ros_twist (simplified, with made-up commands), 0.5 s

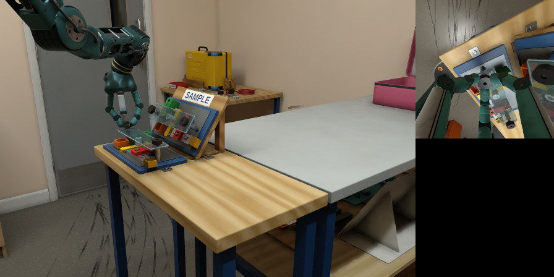R 458 291 926, 5 -9 -99, 60 -80 10, 21, tips 0 -19 152, 16 10 152, -16 9 152. Base. Camera 91 -719 1192, 52 80 -29, 84 -55 -1

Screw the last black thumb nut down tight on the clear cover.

twist: {linear: {x: -0.001, y: -0.001, z: -0.001}, angular: {x: -0.01, y: 0.00, z: -2.08}}
gripper: {position: 0.007}
thumb: {thumb_x: 0.000, thumb_y: 0.000, thumb_z: 0.000}
index: {index_x: 0.000, index_y: 0.000, index_z: 0.000}
middle: {middle_x: 0.000, middle_y: 0.000, middle_z: 0.000}
cmd_vel: {linear: {x: 0.000, y: 0.000}, angular: {z: 0.000}}
